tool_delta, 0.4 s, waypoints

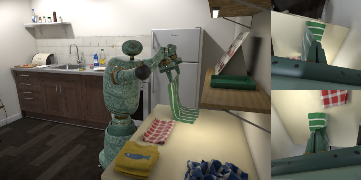R 250 321 1372, 31 95 -11, -89 32 33, 2. L 360 319 1644, 30 94 -12, 88 -33 -33, 2. Base. Camera 1392, -1 27 96, 100 2 0

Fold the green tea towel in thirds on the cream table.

R501556525480501500499 L500443525519500500498 B500500500
